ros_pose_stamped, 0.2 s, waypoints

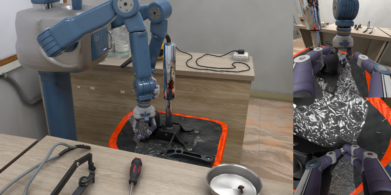R 434 -145 663, -2 3 -100, -86 -51 0, 4, tips 0 -11 145, 12 10 146, -12 10 147. L 400 -22 798, 31 -94 -14, -95 -31 0, 50, tips 0 34 145, 12 -33 147, -12 -33 147. Camera 831 -1193 1364, -31 85 -42, 94 34 -2
right_pose: {position: {x: 0.4339, y: -0.1450, z: 0.6633}, orientation: {x: -0.868, y: 0.496, z: 0.013, w: 0.007}}
right_gripper: {position: 0.0037}
right_thumb: {thumb_x: 0.0000, thumb_y: -0.0109, thumb_z: 0.1451}
right_index: {index_x: 0.0115, index_y: 0.0098, index_z: 0.1463}
right_middle: {middle_x: -0.0115, middle_y: 0.0099, middle_z: 0.1465}
left_pose: {position: {x: 0.3997, y: -0.0221, z: 0.7982}, orientation: {x: 0.611, y: -0.444, z: 0.530, w: 0.385}}
left_gripper: {position: 0.0499}
left_thumb: {thumb_x: 0.0000, thumb_y: 0.0341, thumb_z: 0.1454}
left_index: {index_x: 0.0115, index_y: -0.0329, index_z: 0.1466}
left_middle: {middle_x: -0.0115, middle_y: -0.0330, middle_z: 0.1465}

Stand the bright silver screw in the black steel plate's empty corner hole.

right_pose: {position: {x: 0.4342, y: -0.1450, z: 0.6625}, orientation: {x: -0.868, y: 0.496, z: 0.013, w: 0.007}}
right_gripper: {position: 0.0082}
right_thumb: {thumb_x: 0.0000, thumb_y: -0.0137, thumb_z: 0.1458}
right_index: {index_x: 0.0115, index_y: 0.0119, index_z: 0.1465}
right_middle: {middle_x: -0.0115, middle_y: 0.0122, middle_z: 0.1468}
left_pose: {position: {x: 0.3999, y: -0.0221, z: 0.7980}, orientation: {x: 0.611, y: -0.444, z: 0.530, w: 0.384}}
left_gripper: {position: 0.0501}
left_thumb: {thumb_x: 0.0000, thumb_y: 0.0344, thumb_z: 0.1454}
left_index: {index_x: 0.0115, index_y: -0.0332, index_z: 0.1467}
left_middle: {middle_x: -0.0115, middle_y: -0.0333, middle_z: 0.1465}
